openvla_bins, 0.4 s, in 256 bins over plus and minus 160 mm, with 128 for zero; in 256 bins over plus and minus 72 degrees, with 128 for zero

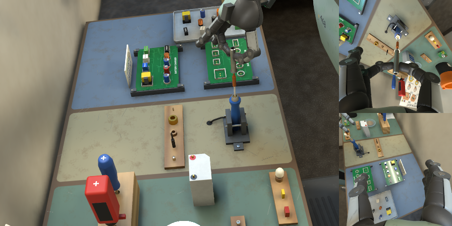R -36 -418 1176, -22 98 4, -96 -22 14, 126, tips 0 -75 145, 23 74 147, 0 74 147, -23 74 147. L 135 -121 967, -12 78 61, 59 55 -59, 7, tips 0 15 129, 23 -78 145, 0 -10 130, -23 -83 143. Camera 1692, -13 -68 -72

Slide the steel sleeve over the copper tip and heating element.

128 128 128 128 128 128 255 128 128 128 128 128 128 128 128 128 128 128 128 129 134 133 128 128 128 0 128 128 128 128 128 128 128 128 128 128 128 128
